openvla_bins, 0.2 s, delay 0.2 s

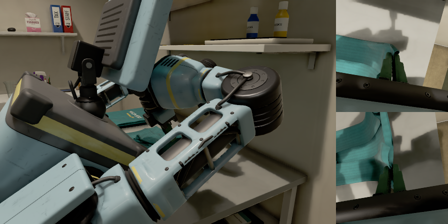R 8 76 732, 36 78 52, 51 30 -80, 7. L 177 47 822, 33 80 50, 50 31 -81, 4. Base. Camera 1236, 0 -96 -27

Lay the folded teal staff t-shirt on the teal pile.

127 126 128 128 128 128 13 127 126 129 128 129 126 0 128 128 128
